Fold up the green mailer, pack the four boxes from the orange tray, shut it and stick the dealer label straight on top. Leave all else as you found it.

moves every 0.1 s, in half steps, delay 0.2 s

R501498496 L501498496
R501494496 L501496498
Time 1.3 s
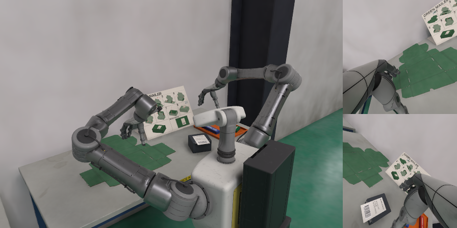C523 R551655651500600500424500565104t509490633i525612635m507613635r489613631e631594574 L453665570500600500576500435104t509510633i525388635m506387635r489387631e421624482

R501488496e496492505 L501490498e499492502
R499480497e496482505 L500480496e499484502
R499470497e498472506 L500470496e499474502
R500462496e498464506 L500462496e499466502
R501452496e499458504 L501454498e501458503
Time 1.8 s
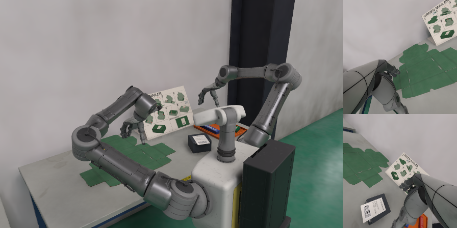C523 R551653651500600500424500565104t509490633i525612635m507613635r489613631e631593574 L453663570500600500576500435104t509510633i525388635m506387635r489387631e421622482

R501446496e497454503 L501446496e501454503
R501444496e497454503 L501444496e501452503
R500446496e497454503 L501446496e501454503
R500452496e496456505 L499452497e501456503
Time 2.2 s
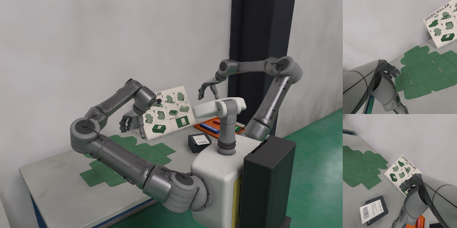C523 R551644651500600500424500565104t509490633i525612635m507613635r489613631e631584574 L453654570500600500576500435104t509510633i525388635m506387635r489387631e422613482

R501454498e496456505 L499456497e499458502
R501454498e496456505 L499456497e499458502
R501452496e497456503 L501454496e501458503
R500454496e499458504 L501454496e501458503
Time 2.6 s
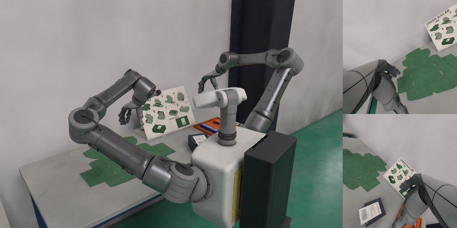C523 R551634651500600500424500565104t509490633i525612635m507613635r489613631e631575574 L453644570500600500576500435104t509510633i525388635m506387635r489387631e422604482

R501456496e498458506 L501456496e499460502
R501454496e498458506 L501456496e499458502
R501456496e498458506 L501456496e499458502
R500452496e496456505 L500454496e499458502
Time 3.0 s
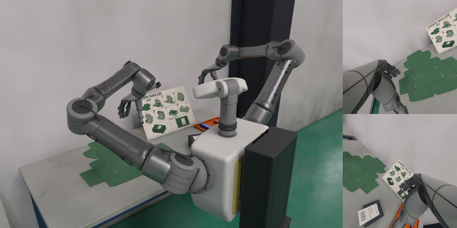C523 R551625651500600500424500565104t509490633i525612635m507613635r489613631e631566574 L453635570500600500576500435104t509510633i525388635m506387635r489387631e422595482

R500454496e496456505 L500456496e499460502
R500452496e496456505 L499454497e501458503
R501456496e498458506 L501456498e501458503
R501454496e498458506 L501454496e501458503
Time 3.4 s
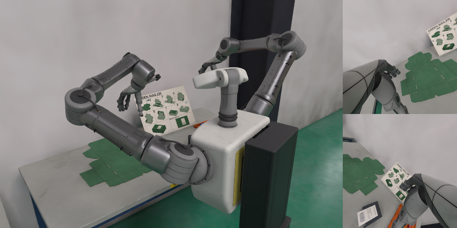C523 R551616651500600500424500565104t509490633i525612635m507613635r489613631e631557574 L453626570500600500576500435104t509510633i525388635m506387635r489387631e422586482

R501456496e498458506 L501454496e499460502
R500454496e496456505 L500454496e499458502
R500456496e496456505 L500456496e499458502
R500454496e498458506 L500456496e499458502
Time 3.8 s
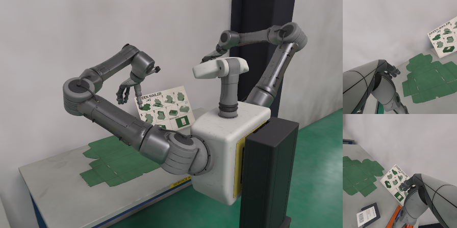C523 R551607651500600500424500565104t509490633i525612635m507613635r489613631e631548574 L453617570500600500576500435104t509510633i525388635m506387635r489387631e422577482

R501454496e498458506 L501456496e501460503
R501454496e498458506 L501454496e501460503
R501456496e496458505 L501456496e501460503
R501456496e496458505 L499458497e499460502
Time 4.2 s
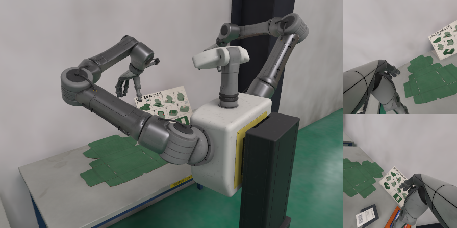C523 R551599651500600500424500565104t509490633i525612635m507613635r489613631e631539574 L453608570500600500576500435104t509510633i525388635m506387635r489387631e422568482

R500460496e497460507 L500462496e499462504
R500468496e498460510 L500468496e497466503
R500478496e499472508 L501476496e499476504
R501486496e498486506 Le500488504
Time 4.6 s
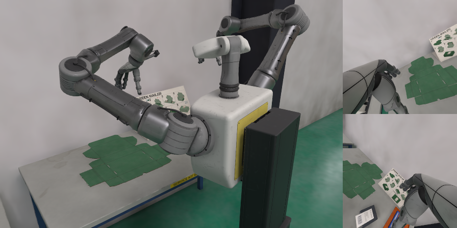C523 R551590651500600500424500565104t509490633i525612635m507613635r489613631e631530574 L453600570500600500576500435104t509510633i525388635m506387635r489387631e422559482

hold
hold
hold
hold
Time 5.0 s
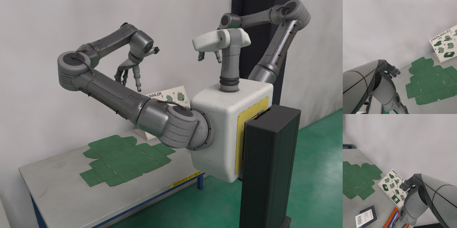C523 R551588651500600500424500565104t509490633i525612635m507613635r489613631e631527574 L453597570500600500576500435104t509510633i525388635m506387635r489387631e421556483

B500502495
B499507481
B498515463
B498521447
B498525437
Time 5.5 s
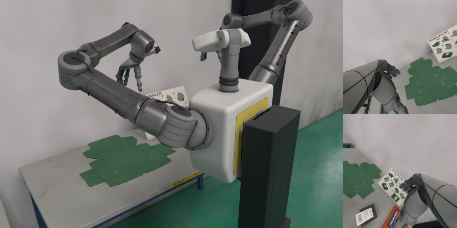C523 R556588650500600500426500568104t509490633i525612635m507613635r489613631e632526572 L455597572500600500574500432104t509510633i525388635m506387635r489387631e421556484

B498526434
B497524438
B498520448
B499514463
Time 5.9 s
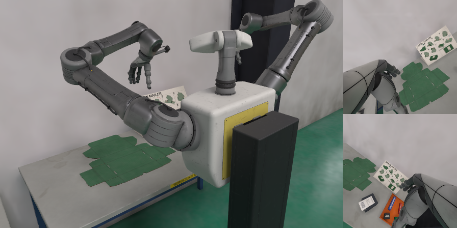C523 R580587639500600500439500579104t509490633i525612635m507613635r489613631e642526550 L467597580500600500561500421104t509510633i525388635m506387635r489387631e418556499

B499507481
hold
hold
hold
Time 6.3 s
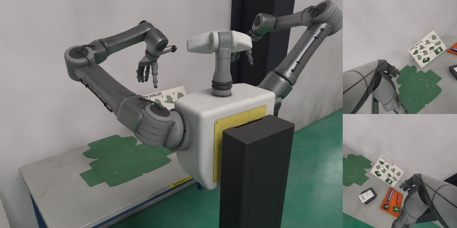C523 R592587633500600500447500585104t509490633i525612635m507613635r489613631e646527536 L474597584500600500553500416104t509510633i525388635m506387635r489387631e419556510

R498496494
hold
hold
hold
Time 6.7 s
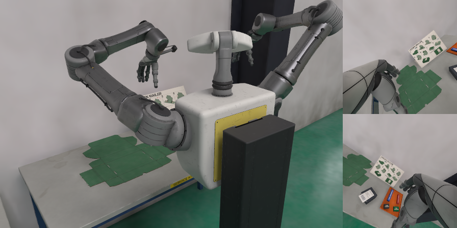C523 R592587633500600500447500585104t509490633i525612635m507613635r489613631e646527536 L474597584500600500554500416104t509510633i525388635m506387635r489387631e419556510

hold
E501501
E516507
E544519
E576533
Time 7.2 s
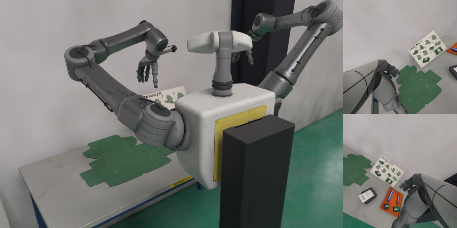C523 R592588633500600500447500585104t509490633i525612635m507613635r489613631e646527536 L474597584500600500554500416104t509510633i525388635m506387635r489387631e418556510

E597542
E598543
E576533
hold
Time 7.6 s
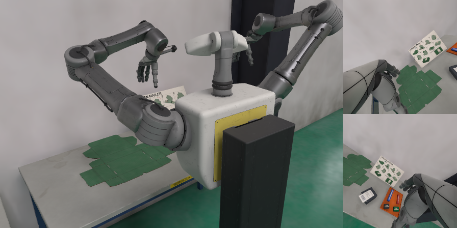C523 R592587633500600500447500584104t509490633i525612635m507613635r489613631e646527536 L474597584500600500554500416104t509510633i525388635m506387635r489387631e418556509

hold
hold
hold
hold
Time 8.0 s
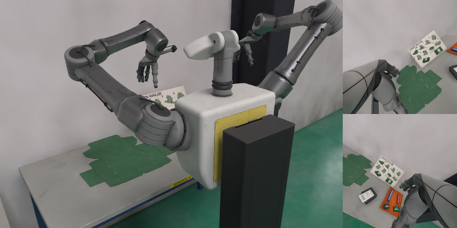C523 R592587633500600500447500584104t509490633i525612635m507613635r489613631e646527536 L474597584500600500554500416104t509510633i525388635m506387635r489387631e418556510

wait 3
L506502494502500494500
L518508495502498485500e496508500
L530512493501498472500e491516499
L544514490501496461500e486522496
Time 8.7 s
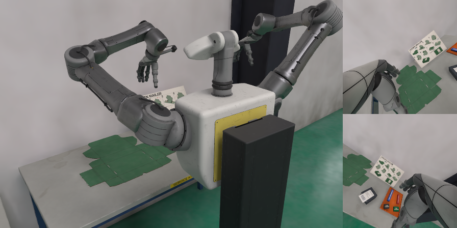C523 R592587633500600500447500584104t509490633i525612635m507613635r489613631e646527536 L475597584501600500554499416104t509510633i525388635m506387635r489387631e418556509

L559514485502494449500e481528493
L573510482499490435500e478532491
L582500479495484421500e474540488
L587484475490478411500e469548485
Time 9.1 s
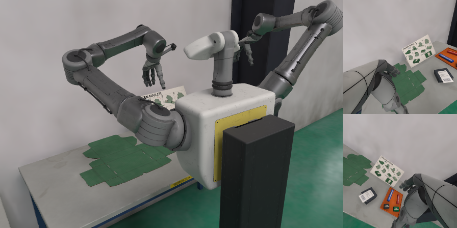C523 R592587633500600500447500584104t509490633i525612635m507613635r489613631e646527536 L485600583526596501554487417104t509510633i525388635m506387635r489387631e416559508

L586466472483472399500e467554481
L578444474474466389500e466558479
L563422479465460380500e463560472
L539402487454454371500e462564466
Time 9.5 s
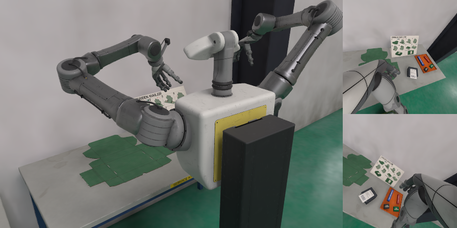C523 R592587633500600500447500584104t509490633i525612635m507613635r489613631e646527536 L504596579575566504547450427104t509510633i525388635m506387635r489387631e410567506

L507390500444450365500e465572466
L469388516432448360500e464574460
L429398533423450356500e467572458
L392420547418450353500
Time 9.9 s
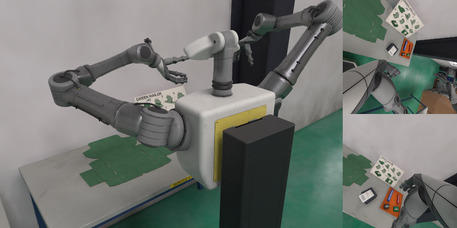C523 R592587633500600500447500584104t509490633i525612635m507613635r489613631e646527536 L515575578596490525501409459104t509510633i525388635m506387635r489387631e404578499

L358452556415450351500
L332490559413450350500
L318534555413450350500
L313578545416448352500
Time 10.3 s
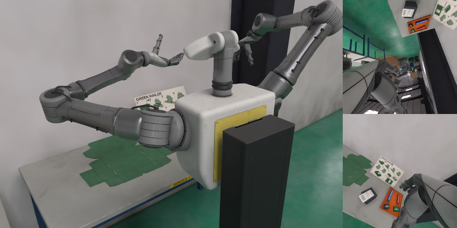C523 R592587633500600500447500584104t509490633i525612635m507613635r489613631e646527536 L493556589538446575423437494104t509510633i525388635m506387635r489387631e397590490

L317616526423444356500
L331646504428440364500e488558445
L349666480432436372500e491546447
L370674458436432384500e493538451
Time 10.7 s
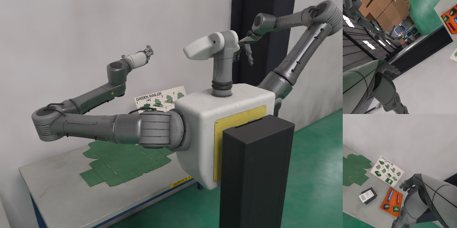C523 R592587633500600500447500584104t509490633i525612635m507613635r489613631e646527536 L453572600471499596407526473104t509510633i525388635m506387635r489387631e394602479

L392680439441430396500e496536455
L408686420442430409500e497530453
L425692405442430420500e498530454
L442682394442432430500e499524457
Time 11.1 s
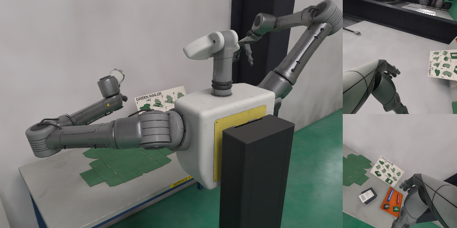C523 R592587633500600500447500584104t509490633i525612635m507613635r489613631e646527536 L426610592463568563471556423104t509510633i525388635m506387635r489387631e392611468

L461658390445438444500e499518461
L475630394451446457500e499510468
L485602405459454467500e501508477
L492574424467464477500e500508481
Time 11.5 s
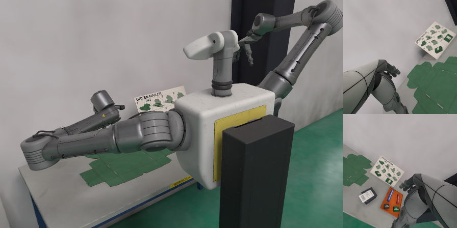C523 R592587633500600500447500584104t509490633i525612635m507613635r489613631e646527536 L414647571488598518533521408104t509510633i525388635m506387635r489387631e391616458

L496550443476474485500
L499528464484486492500
L500512481492494497500
hold
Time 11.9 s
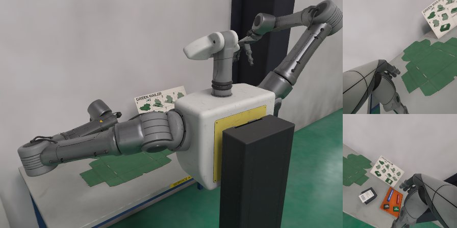C523 R592587633500600500447500585104t509490633i525612635m507613635r489613631e646527536 L413664554505600495558493419104t509510633i525388635m506387635r489387631e392618453

hold
hold
hold
hold
hold
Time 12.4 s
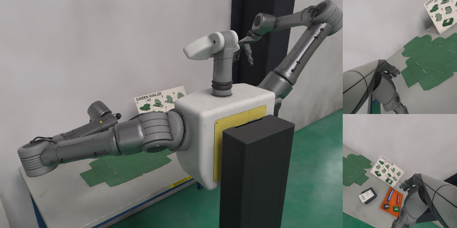C523 R592587633500600500447500584104t509490633i525612635m507613635r489613631e646527536 L413666552506599491560490421104t509510633i525388635m506387635r489387631e392618452

L500496496
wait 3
R499498497
R496502500501498503500
R486506503505492508500e508510514
R474512507509488513500e514518519
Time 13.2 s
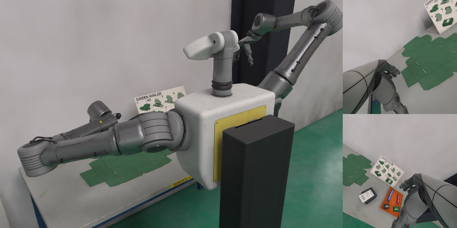C523 R592587633500600500447500584104t509490633i525612635m507613635r489613631e646527536 L413666552506599491560490421104t509510633i525388635m506387635r489387631e392618452

R465518514511484516500e519528526
R456526517515480521500e527540536 L501500498
R449530524519480526500e533550542
R444532528521482530500e535560549
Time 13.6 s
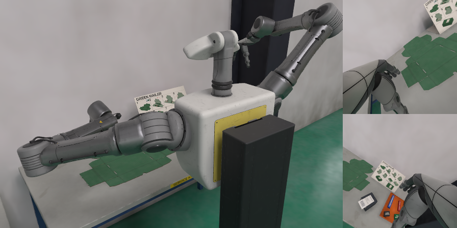C523 R586590635492600504440492580104t509490633i525612635m507613635r489613631e649530539 L413666552506599491560490421104t509510633i525388635m506387635r489387631e392618452

R444538533524488529500e537572554
R444548536527494529500e535584560
R448562538525500523500e530594564
R452584534519506515500e524604570
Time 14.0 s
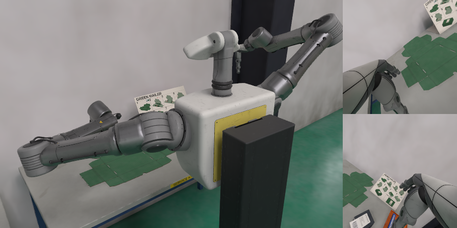C523 R575596642473595516435470569104t509490633i525612635m507613635r489613631e655541548 L413666552506599491560490421104t509510633i525388635m506387635r489387631e392618452

R455608526511512505500e517614575
R451628514505514496500
R447644502495514485500
R439630499491514485500
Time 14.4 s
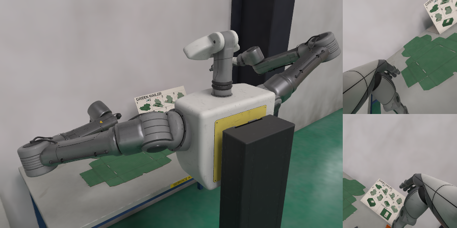C523 R564612650463588529441454566104t509490633i525612635m506613635r489613631e661561561 L413666552506599492560490421104t509510633i525388635m506387635r489387631e392618452

R427604499489514488500e460640581
R420582499488516490500e448636578
R415572491486514489500e431636572
R412564482484512488500e418624566
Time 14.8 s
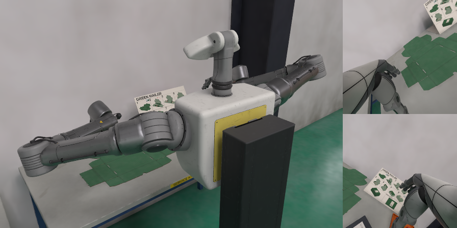C523 R553639651473593526444463574104t509490633i525612635m506613635r489613631e657587577 L413666552506599491560490421104t509510633i525388635m506387635r489387631e392618452

R409558471484508488500e410616556
R410552459482506487500e402606549
R413544450481502485500e399596540
R418538443482498484500e397584532
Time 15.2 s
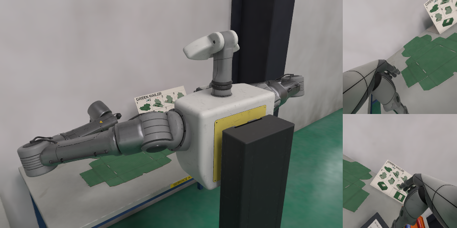C523 R536653648482597517448477582104t509490633i525612635m506613635r489613631e642612589 L413666552506599491560490421104t509510633i525388635m506387635r489387631e392618452

R424530440483496482500e400574524
R433524441485494483500e406560518
R442518442485492486500e414550512
R452512446487492487500e424540508
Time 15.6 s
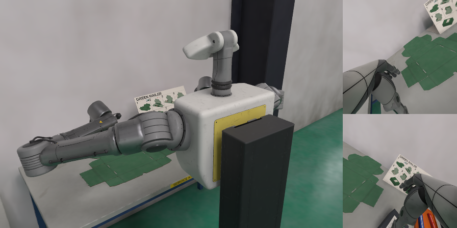C523 R519662637493600503446494584104t509490633i525612635m506613635r489613631e623629596 L413666552506599491560490421104t509510633i525388635m506387635r489387631e392618452

R461506454490492489500e435530506
R471504463492494490500e448522503
R481502474495496492500e461516501
R489500484498496496500
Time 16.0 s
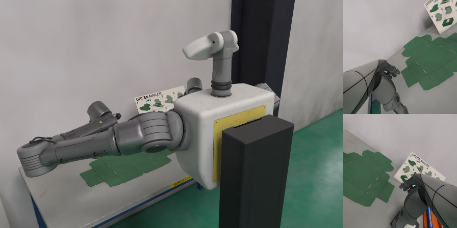C523 R509665626503600494442506581104t509490633i525612635m506613635r489613631e608638598 L413666552506599491560490421104t509510633i525388635m506387635r489387631e392618452

hold
R502498497
hold
hold
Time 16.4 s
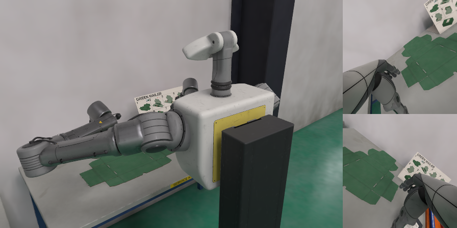C523 R506666623506599492440510579104t509490633i525612635m506613635r489613631e603640598 L413666552506599492560490421104t509510633i525388635m506387635r489387631e392618452

hold
hold
hold
R502498497
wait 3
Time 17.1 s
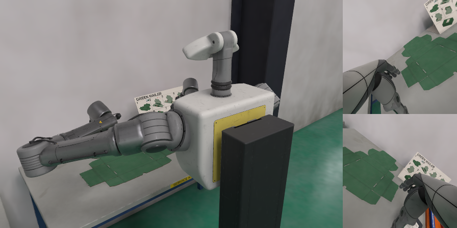C523 R506666622506599492440510579104t509490633i525612635m506613635r489613631e603640598 L413666552506599492560490421104t509510633i525388635m506387635r489387631e392618452

R463518543 L469518549
R426538586 L439538596
R406556606 L424556620
R412562601 L428562610
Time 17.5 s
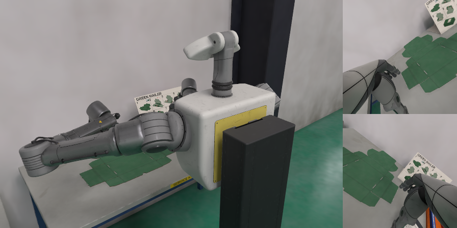C523 R502668627506599492440510579104t509490633i525612635m506613635r489613631e601640598 L409668557506599492560490421104t509510633i525388635m506387635r489387631e392619454

R428562584 L438564593e527530581
R439564570 L450564579
R448568559 L457568568
R454576554 L464576557
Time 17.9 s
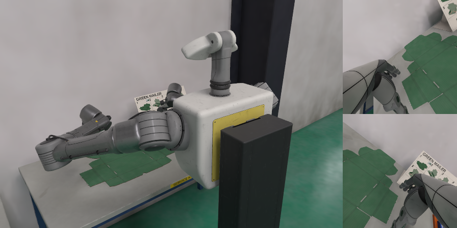C523 R484681647507599490440513579104t509490633i525612635m506613635r489613631e581640599 L394681580507599490560488421104t509510633i525388635m506387635r489387631e396626472

R465580544 L468580546
R474584533 L475582536
R483590523 L482590524
R490590515 L490590515
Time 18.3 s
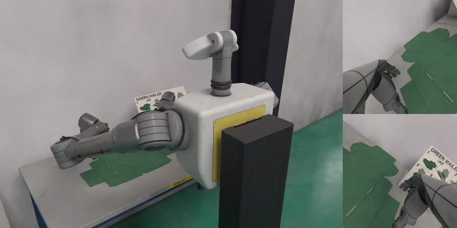C523 R475697658507599490440512579104t509490633i525612635m506613635r489613631e565641596 L387697591507599490560488421104t509510633i525388635m506387635r489387631e403632485

R496560507 L497560505
L500524500
hold
hold
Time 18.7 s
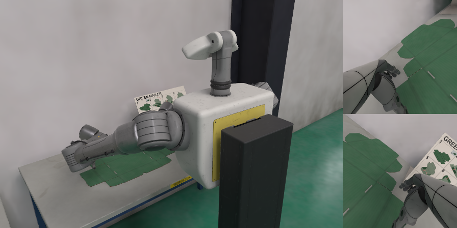C523 R473712661507599491440511579104t509490633i525612635m506613635r489613631e555644591 L385712594507599491560489421104t509510633i525388635m506387635r489387631e410640491

hold
hold
L503498499
L504496500
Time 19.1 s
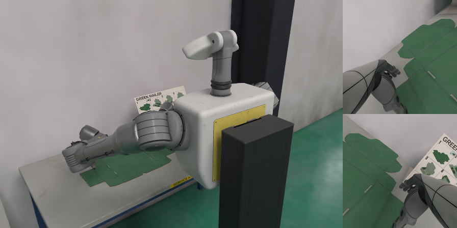C523 R473712661506599492440510579104t509490633i525612635m506613635r489613631e555645591 L385712594506599492560489421104t509510633i525388635m506387635r489387631e410640491

Le501494513
L503496499
R504498498
hold
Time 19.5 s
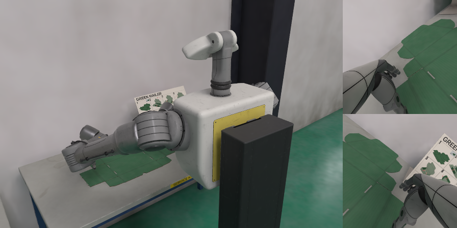C523 R473712661506599492440510579104t509490633i525612635m506613635r489613631e555645591 L385712594506599492560490421104t509510633i525388635m506387635r489387631e410640491

R502512497 L502512497
R502536497 L502536497
R503550495 L502550497
R502546497 L501546498
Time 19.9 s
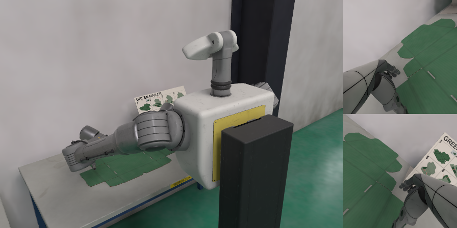C523 R473714661506599492440510579104t509490633i525612635m506613635r489613631e555645591 L385714594506599492560490421104t509510633i525388635m506387635r489387631e410640491

R502536497 L503536499
R502526497 L502528497
R504514490 L508516495
R506504483 L514504492
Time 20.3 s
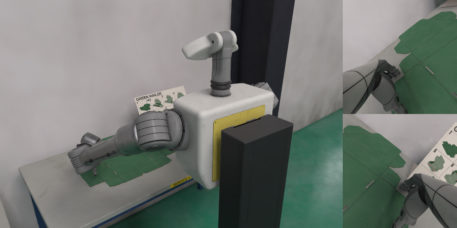C523 R473724661506599491440511579104t509490633i525612635m506613635r489613631e549647587 L385723594507599491560489421104t509510633i525388635m506387635r489387631e414644494

R510502473e526512504 L523502486
R516500467 L525500480
R523500465 L527500472m501503501
R526500459m501497501 L531500465
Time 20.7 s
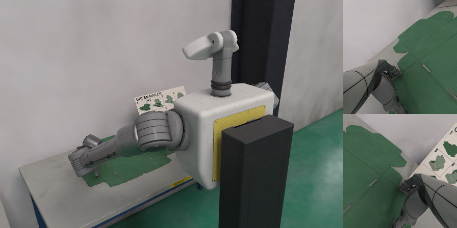C523 R473724658506600493440509579104t509490633i525612635m506615635r489613631e551649587 L387724593505600492560491421104t509510633i525388635m506385635r489387631e414646492

R529500454 L534500458m500503501
R534500450 L536500454m500503501e484502462
R538500448 L537500450e485504460
R540500445m500498500 L540500447e488506455
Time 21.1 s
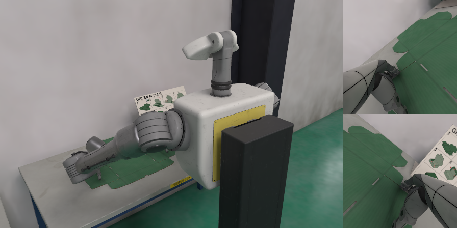C523 R478724650506600493440509579104t509490633i525613635m507613635r489613631e563654588 L393724586505600492560491421104t509510633i525387635m507386635r489387631e412648484

R542500441 L544500442m500503500
R546502439m499498500 L544500438
R545502436 L545500436
R545502436e555516488 L545500436
